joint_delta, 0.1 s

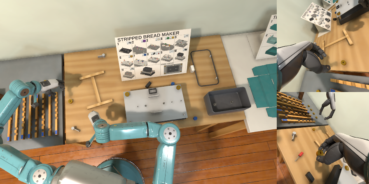R joints 105 1 -83 111 61 -79 66, 393 137 138, 0 1 -100, 70 72 1, 18, tips 15 28 124, 24 62 126, 7 60 125. L joints 96 85 -74 104 102 -64 -17, 500 404 142, 0 0 -100, -83 56 0, 34, tips 16 -22 125, 24 -71 126, 6 -71 125. Torso joints 209. Base. Camera 268 -124 1195, 31 8 -95, 26 -97 0

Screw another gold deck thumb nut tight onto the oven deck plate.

R487606512563511508464485t502512498i499493498m499496498 L500500500501499500501499t500500500i500500500m500499500
